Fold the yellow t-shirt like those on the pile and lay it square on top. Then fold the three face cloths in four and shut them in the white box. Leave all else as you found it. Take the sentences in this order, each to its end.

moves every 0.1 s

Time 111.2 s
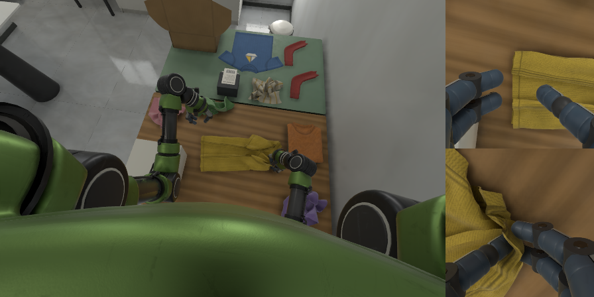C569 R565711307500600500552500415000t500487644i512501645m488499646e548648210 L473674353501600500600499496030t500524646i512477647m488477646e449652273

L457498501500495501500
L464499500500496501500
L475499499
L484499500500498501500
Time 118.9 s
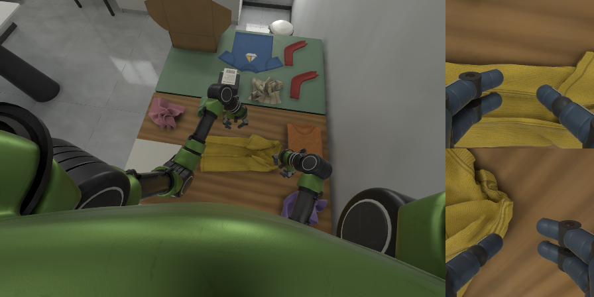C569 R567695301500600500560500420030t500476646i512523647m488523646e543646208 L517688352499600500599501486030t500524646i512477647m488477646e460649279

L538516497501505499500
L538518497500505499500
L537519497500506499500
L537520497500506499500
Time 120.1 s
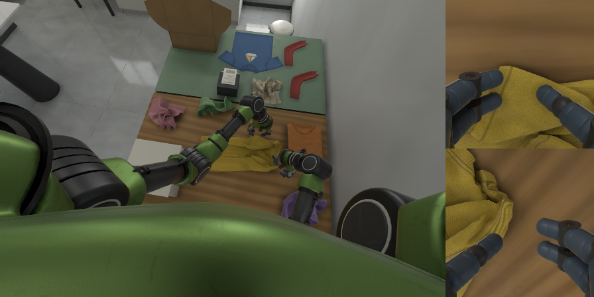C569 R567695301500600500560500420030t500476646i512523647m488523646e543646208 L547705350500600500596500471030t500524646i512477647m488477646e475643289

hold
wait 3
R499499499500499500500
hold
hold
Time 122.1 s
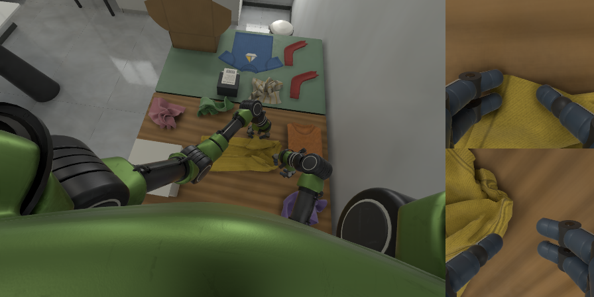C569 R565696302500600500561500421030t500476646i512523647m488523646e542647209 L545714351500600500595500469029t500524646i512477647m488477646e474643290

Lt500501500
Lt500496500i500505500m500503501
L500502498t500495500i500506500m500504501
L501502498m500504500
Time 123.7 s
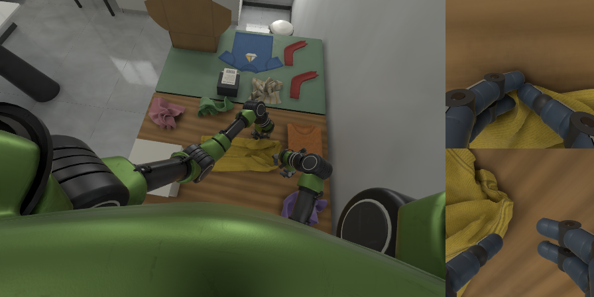C569 R565696302500600500561500421030t500476646i512523647m488523646e542648209 L548714350500600500595500468000t500507646i512496648m488490647e476642291

Lt500497500m500502500
Lt500487493i500512494m500511495
Lt500476486i500521489m500520491
Lt500469478i500527483m500526486
Li500524485
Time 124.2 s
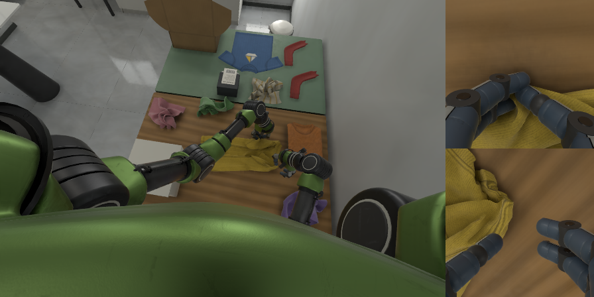C569 R565696302500600500561500421030t500476646i512523647m488523646e542648209 L548714350500600500595500468000t500504645i512501646m488491646e476642291

Lt500471480
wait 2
L499500498
L499498498
L499494496501499499500
L499489494502498499500
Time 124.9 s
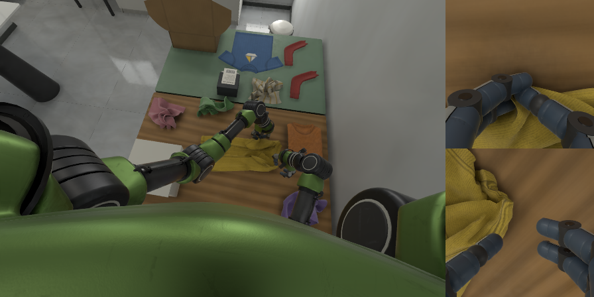C569 R567695301500600500561500421030t500476646i512523647m488523646e543647208 L550713349500600500595500468000t500503644i512502645m488491646e477642290

L500484491502497499500
L500481488503497499500
L501480485503496499500
L501481482504495499500
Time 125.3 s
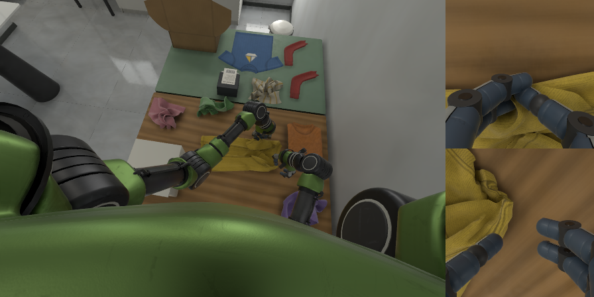C569 R567695301500600500561500421030t500476646i512523647m488523646e543647208 L551707345501600503596500472000t500503644i512502645m488491646e474645285

L502483480504494499500
L502486479505494499500
L502489477505493499500
L502492477505493498500
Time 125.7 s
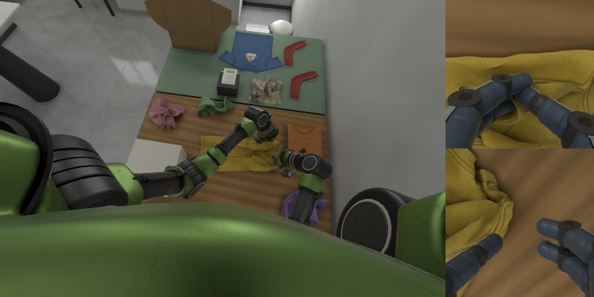C569 R567695301500600500561500421030t500476646i512523647m488523646e543647208 L551701338502600509598500479000t500503644i512502645m488491646e470648278

L502496476505493498500
L502500477505494498500
L502504478505494499500
L502508480505494499500
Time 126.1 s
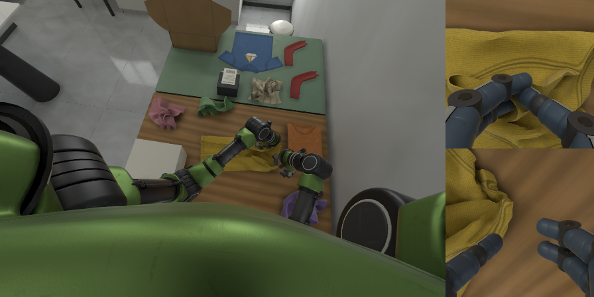C569 R565696302500600500561500421030t500476646i512523647m488523646e542648209 L550702331503599515599499487000t500503644i512502645m488491646e464651271

L502511482504495499500
L501513485504496498500
L501512489503497498500
L500512492502498499500
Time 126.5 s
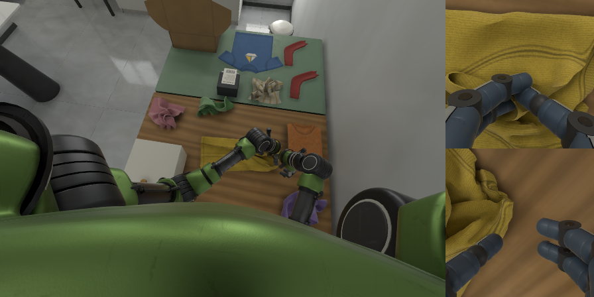C569 R565696302500600500561500421030t500476646i512523647m488523646e542648209 L551706326503598520600498493000t500503644i512502645m488491646e461652267

L500509495
L499506497
hold
hold
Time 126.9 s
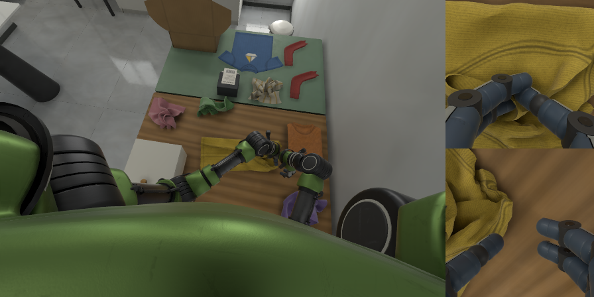C569 R565696302500600500561500421030t500477646i512523647m488523646e542648209 L551709325503598520600498494000t500503644i512502645m488491646e460652266

L499500499501500500500
Rt500499500
hold
Lt500472481i500520487
Rt500498500 Lt500482488i500510492m500516492
Lt500503497i500490499m500499498
Lt500519501i500482501m500487501
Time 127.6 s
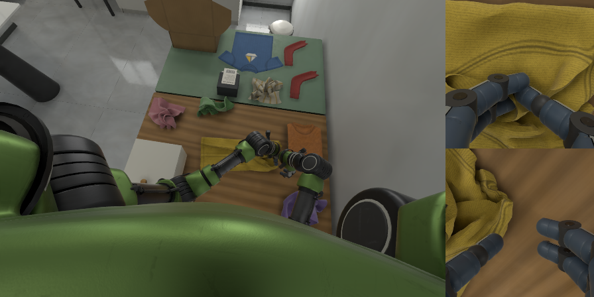C569 R565696302501600500562500421030t500476646i512523647m488523646e542648209 L551709325503598520600498494000t500505643i512498644m488490645e460653266

Lt500522502i500482501m500485501
Lt500521502i500481502m500485501
Lt500509501m500493500
Lt500501500m500498500
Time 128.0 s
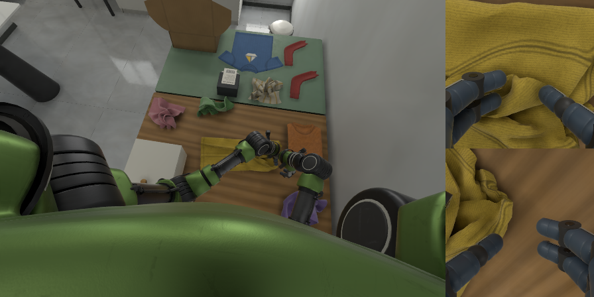C569 R565696302500600500562500421030t500476646i512523647m488523646e542648209 L551709325503598520600498494031t500526645i512478646m488476646e460652266

hold
Lt500497499i500503499m500502499
Lt500493498i500508499m500506499
Lt500491497i500510498m500508498
L499500498
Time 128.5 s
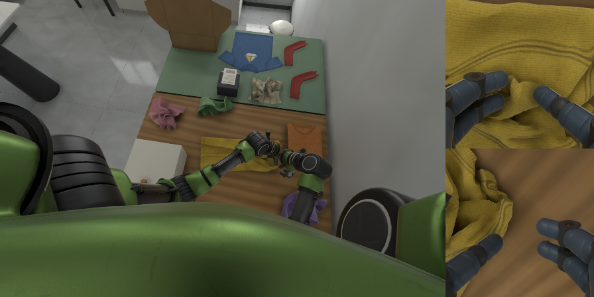C569 R565696302500600500562500421030t500476646i512523647m488523646e542648209 L551709325503598520600498494020t500519644i512483645m488481645e460652266

L498499496500500500500t500497500m500503500
L497498493499500501500t500501501i500501500
L494495489497500501500i500499501m500499501
L491491485496500501500t500502502
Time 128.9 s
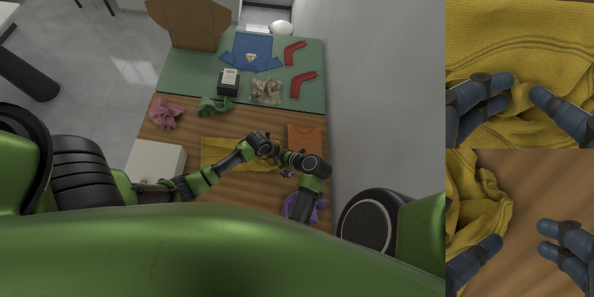C569 R565696302500600501562500421030t500476646i512523647m488523646e542647208 L551708323502598517600499495015t500517644i512486645m488483645e460653266

L486484485494501501500t500502501i500499501
Rt500498499 L481477487494501500500t500502501m500499501
L476472492494501500500
Rt500499500 L474470496493501501500t500504501i500493501m500495501
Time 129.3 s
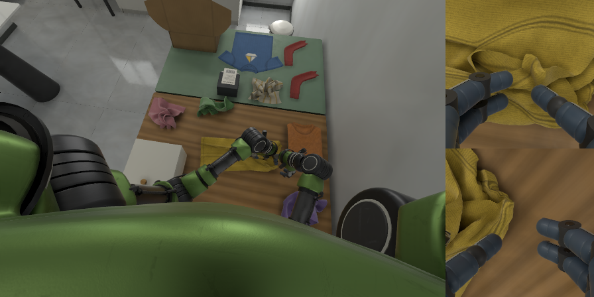C569 R565696302500600501562501421031t500475645i512523647m488523646e542647209 L545702319501600508600499495018t500519645i512485646m488482646e457653264

R499500499499501500500t500501500 L472474499493501501500t500505501i500492501m500495501
Rt500501501 L471480499494500501500
L469488499496500501500m500497500
L469492499
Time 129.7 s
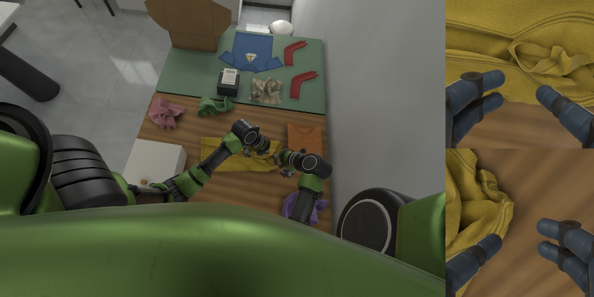C569 R567695301500600500560500420031t500475646i512523647m488523646e543647208 L537693318501600501600499494029t500524646i512478647m488478647e455653263

L468496498
L467496498
L466497498
L465497498
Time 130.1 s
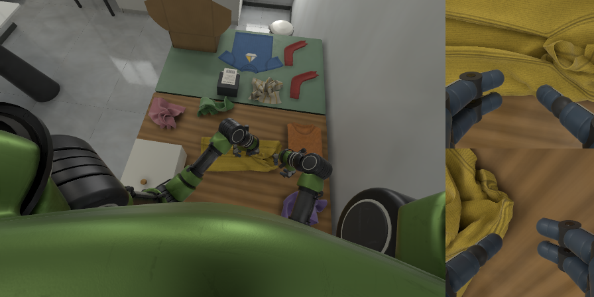C569 R565696302500600500561500421031t500475646i512523647m488523646e542648209 L523693318501600500600499494029t500524646i512478647m488477647e447654257

L465498499
L464498500
L463498500
L462498500
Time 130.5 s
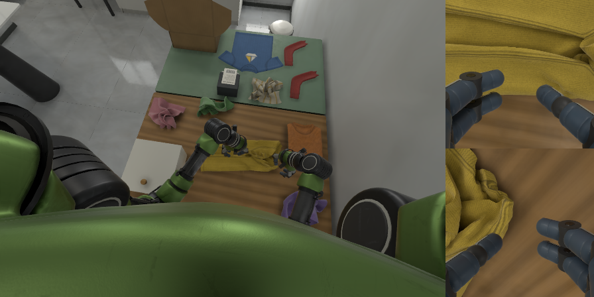C569 R565696302500600500561500421031t500475646i512523647m488523646e542648209 L511692318501600500600499494029t500524646i512478647m488477647e442654251

L461498499
L460499499
L459499500
L459499501
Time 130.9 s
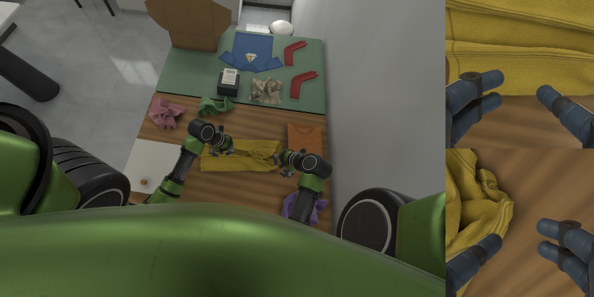C569 R565696302500600500561500421031t500475646i512523647m488523646e542648209 L497691318501600501600499494029t500524646i512478647m488477647e440653244

L463500501
L469500501
L478500500
L486499500499500501500
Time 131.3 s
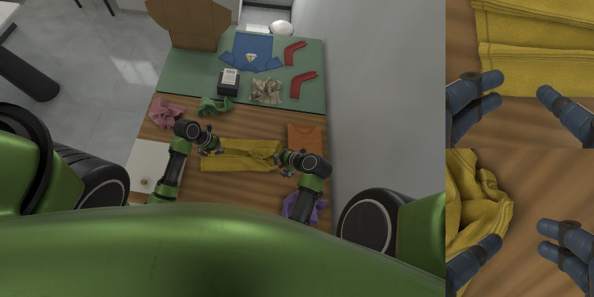C569 R565696302500600500561500421031t500475646i512523647m488523646e542648209 L485692319501600501600499494030t500524646i512478647m488477647e441652239

L493499500
hold
hold
hold
hold
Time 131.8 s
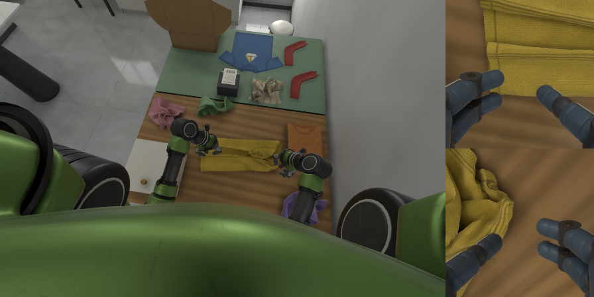C569 R565696302500600500561500421031t500475646i512523647m488523646e542648209 L484691319500600500600500494030t500524646i512478647m488477647e441652239

hold
hold
L501500500
hold
hold
L500500499
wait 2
R499499501500499500500 L499502497
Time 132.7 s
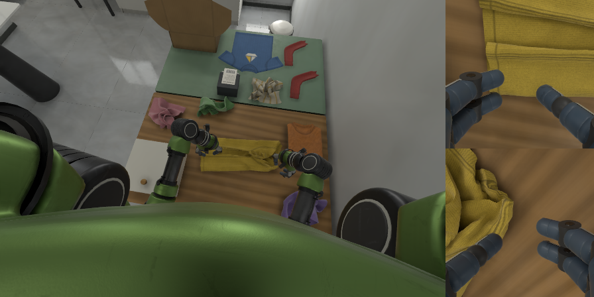C569 R565696302500600500561500421031t500475646i512523647m488523646e542648209 L484692319500600500600500494030t500524646i512478647m488477647e441652239

R498497503 L499505495
R496496507500497500500 L498510491500499500500
R494494511500496500500 L498515487
R492492517500493500500 L497522484500498500500
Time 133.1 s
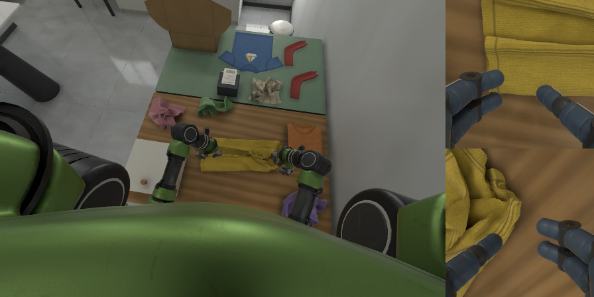C569 R564694305500600500564500423031t500475646i512523647m488523646e544648211 L483696316500600500600500495030t500524646i512478647m488477647e440652236

R490490521500492500500 L498528483
R488489522500491501500 L498533486501498500500
R487490522500491501500 L499534490
R486490522500491501500 L499531494
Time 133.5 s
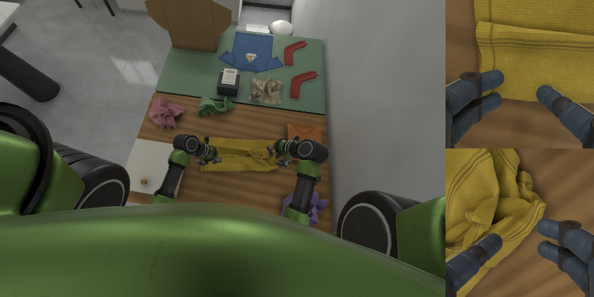C569 R560691313500600500572500430031t500475646i512523647m488523646e549651218 L483707312500600500600500497030t500524646i512478647m488477647e438650230

R486491522500491500500 L499525497
R485492521500491500500 L499518499
R484494520500491500500 L500511500
R484495519500491501500 L500506501
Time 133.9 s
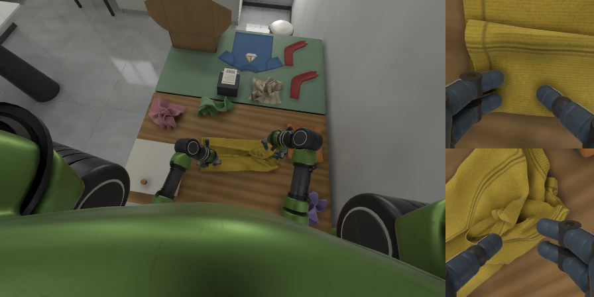C569 R554689320500600500579500439031t500475646i512523647m488523646e553653226 L483713311500600500600500497029t500524646i512478647m488477647e437650230

R484496519500491501500 L500502501
R483497518500491500500 L500500503
R482499517501492500500 L500500506
R481500517501492500500 L500500510i500499500
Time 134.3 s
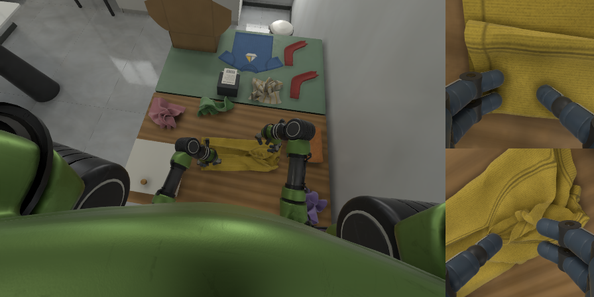C569 R548688327500600500585500448031t500475646i512523647m488523646e555654234 L483713313500600500600500497029t500524646i512478647m488477647e438650231

R481500517500492501500 L500500512
R480500516500492500500 L501500513
R480499516500492500500 L501500513
R480499515500492500500 L500500512
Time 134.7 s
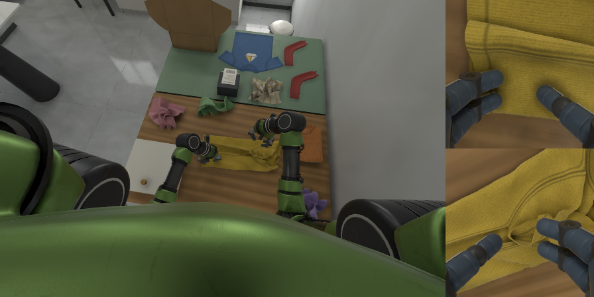C569 R541688333500600500590499456031t500475646i512523647m488523646e556654241 L483713317500600500600500497030t500524646i512477646m488477647e440651235

R479500515500491501500 L500500509
R478500515501492501500 L500500506t500501499
R477501514501492501500
R477500514501492500500 L500498502
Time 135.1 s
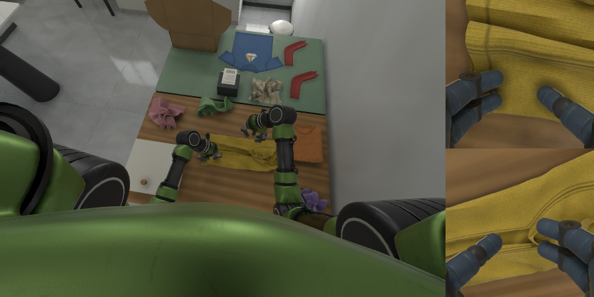C569 R535687338500600500594500465031t500475646i512523647m488523646e557653247 L485712320500600500600500497030t500524645i512477646m488477647e442651237

R477501514500492500500 L500495500
R476501513500492500500 L500490499i500499500
R476501513500492501500 L499485497t500500501
R475502512500492501500 L497482492
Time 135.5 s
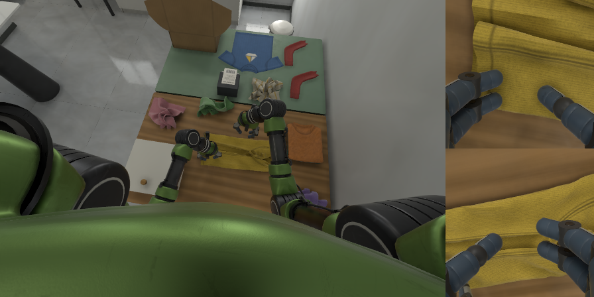C569 R527688343500600500597500475031t500475646i512523647m488523646e555652254 L485709319500600501600500497031t500525645i512476647m488477647e442651237

R475502511500492500500 L494481487i500501500
R477502509500493500500 L492484483t500499500i500501500
R481502507501494500500 L491488482
R487501505501496500500 L492493485
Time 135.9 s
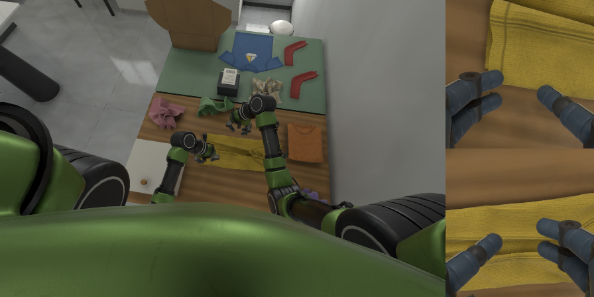C569 R519689346500600500599500483031t500475646i512523647m488523646e553651260 L482704314500600501600500497030t500524645i512477646m488477647e441649231

R492501503500497500500 L495496489
R496500501 L497498494
hold
hold
hold
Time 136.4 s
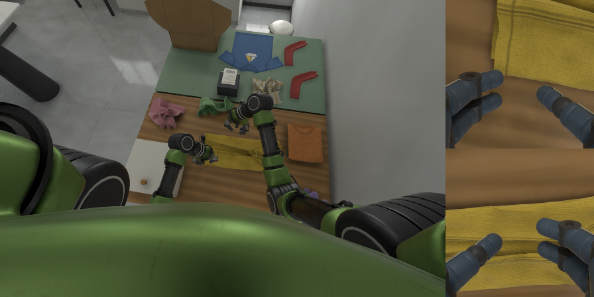C569 R518689347500600499599500485031t500475646i512523647m488523646e553650262 L481703312500600501600500497030t500524645i512477646m488477647e441649229

R498500500
R494500500 L500501500
R487500501501499500500 L500502501
R480501501 L500503502500501500500
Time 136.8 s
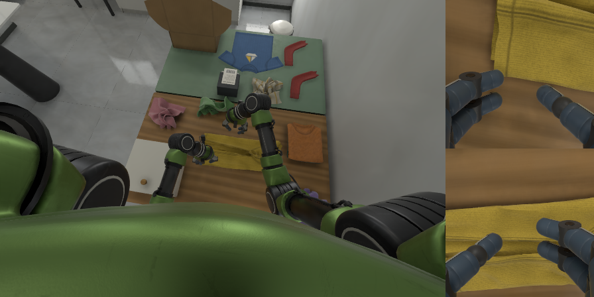C569 R515689348500600500599500485031t500475646i512523647m488523646e552650262 L481704312500600501600500497030t500524645i512477646m488477647e441649229

R473503502 L500504503501502500500
R468505502500499501500 L500505504501503500500
R466508502500498501500 L500506504502503500500
R466510502 L500506504
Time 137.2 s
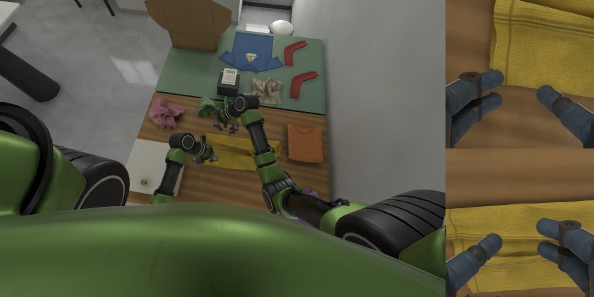C569 R504692349500600500599500487031t500475646i512523647m488523646e549649265 L481706314500600502600500493030t500524645i512477646m488477647e441649230

R468512502500498500500 L500506503502502500500
R470513502 L500507502501503500500
R472514502500498500500 L500507501
R473516502 L500507500501502499500
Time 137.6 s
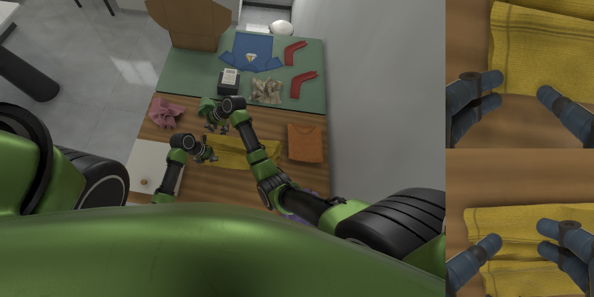C569 R491698351500600499599500489031t500475646i512523647m488523646e543649270 L479709316500600503600500491030t500524645i512477646m488477647e440650232

R474517502 L500507499
R475521501501499501500 L500508498
R479524501 L500508499
R484527501 L500508499
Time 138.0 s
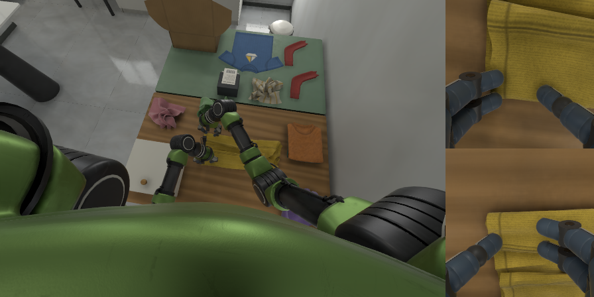C569 R483706352500600500600500490031t500475646i512523647m488523646e540647273 L479712316501600504600499490030t500524645i512477646m488477647e440650232

R491526500 L501507499
R496522500 L501506499
R499516499500500500500 L501504500
R500511499 L500503499
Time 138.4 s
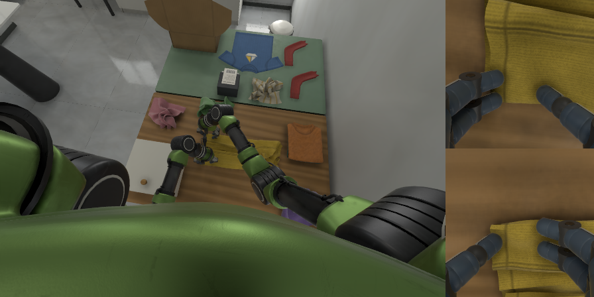C569 R481713352500600500600500490031t500475646i512523647m488523646e538646275 L479714316501600504600499490029t500524645i512478646m488477647e440650232

hold
R501503499 Li500499500
hold
Li500499501
Lt500501500
Rt500504500i500496500m500497501 Lt500497500i500502501m500504500
R502502499t500505500i500495500m500496500 L502502499t500496500i500504500m500505500
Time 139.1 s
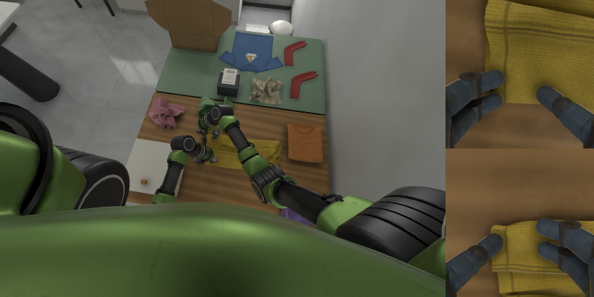C569 R481714352500600500600500491029t500476645i512523647m488523646e538646274 L479714315501600504600499491029t500524645i512478646m488477647e441650231

R504502499i500495500 L503502499i500504500
R505503498t500505500i500495500m500495500 L504502499t500496500i500504500m500505500
R505503498t500505500i500495500 L504502499t500496500i500504500m500505500
R505502498i500495500m500496500 L504502499t500496500i500504500m500505500
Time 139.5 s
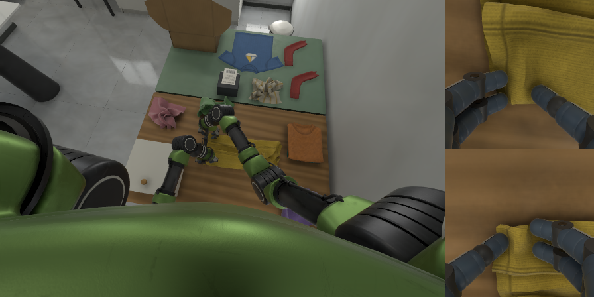C569 R485718352500600500600500491018t500482645i512517647m488518646e542651274 L483718316501600504600499491019t500519645i512481646m488483647e443655232

R506502498t500505500i500495500m500496500 L504502498t500496500m500505500
R506502498t500505500i500495500m500496500 L504502498t500496500i500504500m500505500
R506502498i500495500m500497501 L504502498m500505500
R505502498t500505500i500495500m500497501 L505502498t500497501i500503501m500505500
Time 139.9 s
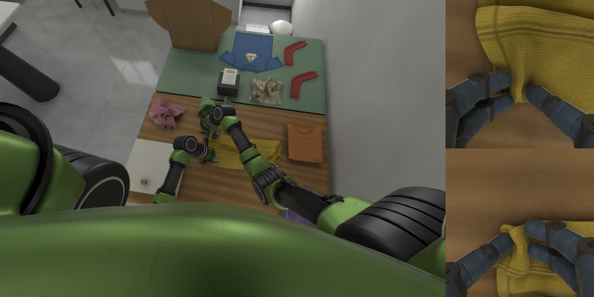C569 R486718352500600500600500491009t500487645i512512647m488513646e543651274 L484719316501600504600499491010t500514645i512485646m488488647e443655232

R505503498t500505500i500494500m500496501 Lt500497501i500503501m500505500
Rt500500499i500494499m500496500 L503502499t500497501i500504501m500505500
R504503498t500499500i500494500m500495500 Lt500496500i500505500m500505500
Ri500493499m500495500 Lt500495500i500505500m500505500
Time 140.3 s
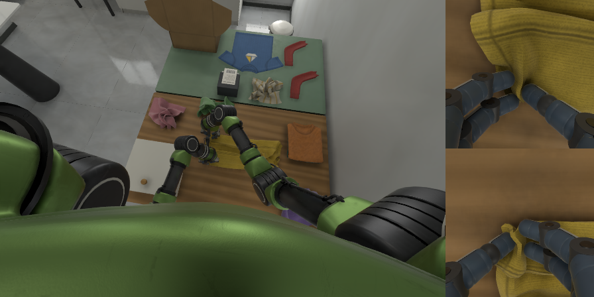C569 R487718352500600500600500491005t500487645i512507647m488510647e543651274 L485718316501600504600499491002t500510646i512487647m488493647e443655233

Rm500495500 Lt500495500i500506500m500506500
Ri500494499m500495500 Lt500499500
Rt500501500m500494500 L500503498i500506500m500506499
Rt500502499i500497499m500498499 Lt500486494i500510496m500512495
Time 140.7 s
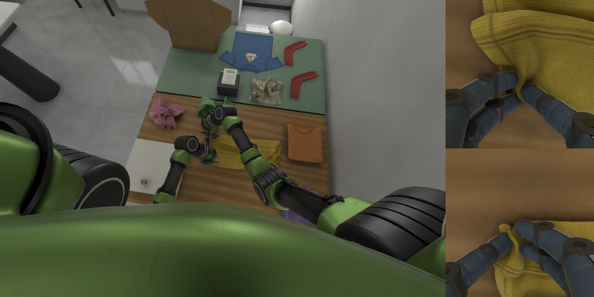C569 R484713351500600500600500491003t500485646i512504648m488507648e540647273 L482713315501600504600499491000t500510646i512491648m488496648e439651232

Rt500514494i500489494m500490495 Lt500475486i500518491m500520489
Rt500525487i500480489m500481490 Lt500467478i500525485m500527483
Rt500533481i500474484m500475486 Li500523487
Rt500532481
hold
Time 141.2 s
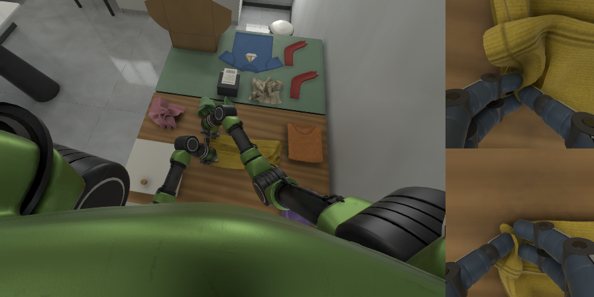C569 R484714351500600500600500491000t500487645i512503647m488505646e540647273 L482714315501600504600499491000t500507645i512494645m488496647e439651232

hold
R502500498 L500500498
R503496498 L501497498
R506490498499501500500 L504490497500501501500
R508483499498501500500 L507483497501502501500
R512475498498502500500 L510475497502502500500t500470480
